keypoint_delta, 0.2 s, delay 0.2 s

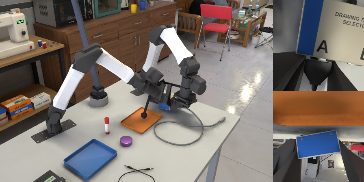R 146 701 1139, 62 58 53, -74 22 63, 70. L 205 708 1130, -5 100 5, 66 -1 75, 40. Camera 738, 0 48 88, 100 -1 0

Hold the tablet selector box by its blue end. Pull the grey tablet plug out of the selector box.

R500500500492503506508497494 L496500498507500486511501511
